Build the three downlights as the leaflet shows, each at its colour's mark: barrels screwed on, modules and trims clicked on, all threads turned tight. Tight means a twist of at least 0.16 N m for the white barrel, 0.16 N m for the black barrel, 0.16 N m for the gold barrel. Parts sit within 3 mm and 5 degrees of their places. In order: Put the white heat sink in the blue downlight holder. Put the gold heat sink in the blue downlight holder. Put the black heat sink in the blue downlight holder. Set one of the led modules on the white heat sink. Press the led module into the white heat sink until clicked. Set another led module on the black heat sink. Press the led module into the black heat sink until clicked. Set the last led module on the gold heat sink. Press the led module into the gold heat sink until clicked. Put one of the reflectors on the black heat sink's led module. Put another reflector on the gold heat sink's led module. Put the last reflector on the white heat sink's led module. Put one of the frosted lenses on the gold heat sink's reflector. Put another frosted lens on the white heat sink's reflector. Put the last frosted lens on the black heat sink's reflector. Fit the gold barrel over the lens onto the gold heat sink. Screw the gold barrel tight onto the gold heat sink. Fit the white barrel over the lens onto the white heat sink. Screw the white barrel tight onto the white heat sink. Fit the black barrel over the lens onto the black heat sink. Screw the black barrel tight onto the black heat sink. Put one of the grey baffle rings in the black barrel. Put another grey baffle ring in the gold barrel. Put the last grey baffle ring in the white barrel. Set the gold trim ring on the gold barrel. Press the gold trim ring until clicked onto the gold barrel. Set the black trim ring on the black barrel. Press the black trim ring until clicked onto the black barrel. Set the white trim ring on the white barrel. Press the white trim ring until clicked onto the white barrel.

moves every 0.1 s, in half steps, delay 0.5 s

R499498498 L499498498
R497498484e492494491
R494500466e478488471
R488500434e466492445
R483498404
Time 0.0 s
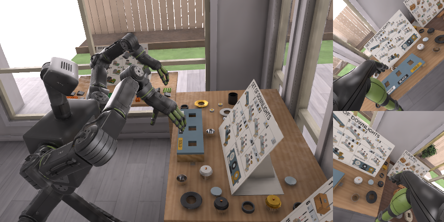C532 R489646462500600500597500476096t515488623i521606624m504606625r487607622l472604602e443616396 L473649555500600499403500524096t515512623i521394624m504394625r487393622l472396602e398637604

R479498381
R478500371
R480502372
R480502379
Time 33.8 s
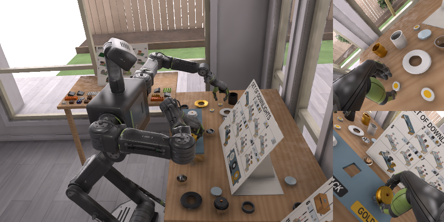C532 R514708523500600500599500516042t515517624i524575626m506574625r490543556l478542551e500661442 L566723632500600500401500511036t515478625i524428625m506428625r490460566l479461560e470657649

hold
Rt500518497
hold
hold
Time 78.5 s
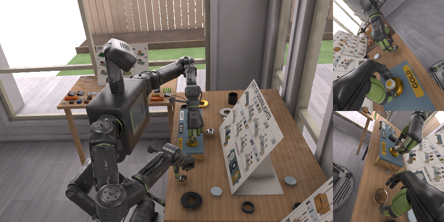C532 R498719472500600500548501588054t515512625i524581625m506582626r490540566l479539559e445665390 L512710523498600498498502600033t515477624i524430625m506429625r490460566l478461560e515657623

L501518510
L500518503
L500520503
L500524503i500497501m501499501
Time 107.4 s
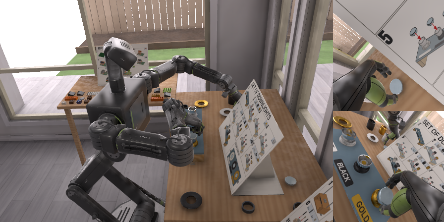C532 R514706523499600500591501541052t515513625i524581626m506581626r490542563l478540557e498657435 L588723581500600500407500537054t515488625i524419626m506419626r490460566l479461560e505659633

R497498500
Rr500500501l500499501
R497498500
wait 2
L497516500
L496534501t500495500i500505500m500506500
L496540501
L497530500i500506500m500506500
L499516498t500496500i500507500m500506500
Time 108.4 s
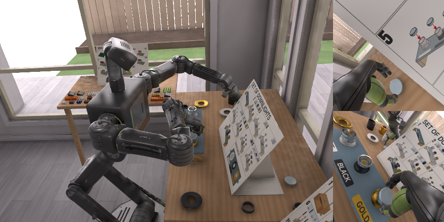C532 R514706523499600500591501541052t515513625i524581626m506581626r490540566l479539560e498657436 L588723581500600500407500537054t515488625i524419626m506419626r490460566l479461560e505659633

Lt501500500i500507500m500500499
Lt500498499i500503499m500501499
Lt501492499i499503499m500503499r500500498l500499499
Lt501486498i499505498m500506499r500500497l500500497
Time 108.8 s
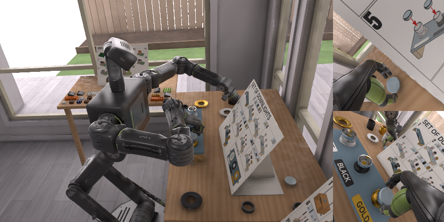C532 R514706523499600500591501541052t515513625i524581626m506581626r490540566l479539560e498657436 L588730581500600500407500537045t515484625i524423626m506424626r490460566l479461560e505661632

Lt501485498i499506499l501500497
R499496498t500499500 L497494500i499508499m500506499r500500497l501500497
R498484494 L496482498r500500497
R498472486499502498500 L493468501m500507498l500500498
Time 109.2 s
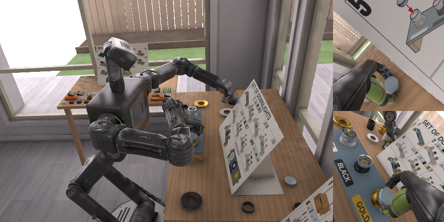C532 R513706523499600500591501541052t515513625i524581626m506581626r490540566l479539560e498657436 L588731581500600500407500537042t515484624i524427626m506427625r490460566l479461559e505661632

R504472459499504498500 L471456509500504500500r500500497l500500498
R509478428500506500500 L445452521500510500500
R513484396501508502500 L418444534500518500500r500499497l500499498
R518490376500512500500e427494397 L399442542501526502500
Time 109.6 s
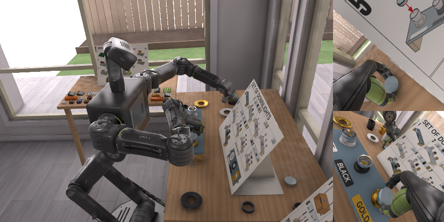C532 R514704523499600500591501541053t515513625i524581626m506581626r490540566l479539560e498656435 L588730581500600500407500537041t515483624i524427626m506427625r490460562l479461556e505661633

R521494368500516500500 L393442545501532502500
R521496368500518500500 L395448543498536501500r500499498l500499498
R522496370500518500500 L416456531498532501500
R521500368500516500500e403506431 L429468516500526503500
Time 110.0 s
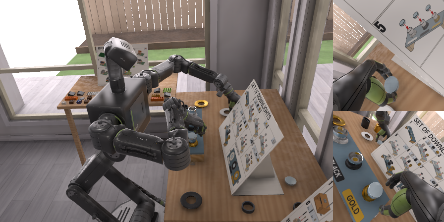C532 R516700509499600500593501537053t515513625i524581626m506581626r490540566l479539560e491655422 L578721586500600500410500543041t515483624i524427626m506428625r490460559l479460553e495658640

R521500374500514500500e410502445 L425468496500526503500r499499499l500499500e448504510
R518500386500512500500e421500460 L412462481500528500500
R511502414 L394462472500532500500
R508494442499504498500 L385456467500532503500e434512507
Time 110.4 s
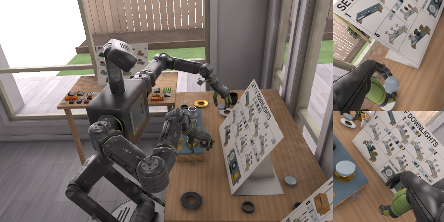C532 R521699481500600500597500525053t515513625i524581626m506581626r490540566l479539560e471656402 L557710594501600500422501563040t515483624i524427626m506428625r490459557l478459551e474659649

R502498472 L393472471500526503500e440518501
L412486475501518502500
R500498500 L444506485500510503500
L471520491
